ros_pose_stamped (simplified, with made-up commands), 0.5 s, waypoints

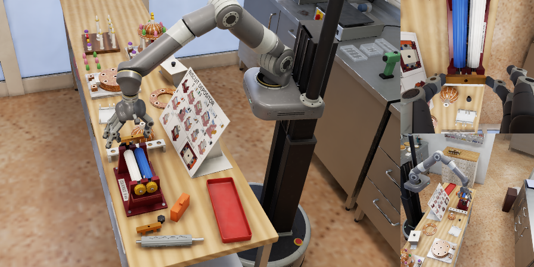R 651 176 195, 2 0 -100, 98 19 2, 84, tips 0 -57 176, 30 95 176, 0 49 178, -30 96 176. Base. Camera 625 1538 1333, -14 -76 -64, -99 13 5
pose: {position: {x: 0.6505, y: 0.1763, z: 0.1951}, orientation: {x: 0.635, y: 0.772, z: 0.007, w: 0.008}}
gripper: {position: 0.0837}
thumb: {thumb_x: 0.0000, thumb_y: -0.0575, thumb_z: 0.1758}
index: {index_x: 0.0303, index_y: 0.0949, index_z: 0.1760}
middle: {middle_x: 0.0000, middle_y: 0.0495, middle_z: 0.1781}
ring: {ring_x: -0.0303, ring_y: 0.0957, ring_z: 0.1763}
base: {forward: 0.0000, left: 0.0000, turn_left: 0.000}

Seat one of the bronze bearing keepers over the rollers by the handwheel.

pose: {position: {x: 0.6511, y: 0.1765, z: 0.1940}, orientation: {x: 0.635, y: 0.772, z: 0.008, w: 0.007}}
gripper: {position: 0.0690}
thumb: {thumb_x: 0.0000, thumb_y: -0.0383, thumb_z: 0.1741}
index: {index_x: 0.0303, index_y: 0.0947, index_z: 0.1761}
middle: {middle_x: 0.0000, middle_y: 0.0204, middle_z: 0.1722}
ring: {ring_x: -0.0303, ring_y: 0.0962, ring_z: 0.1757}
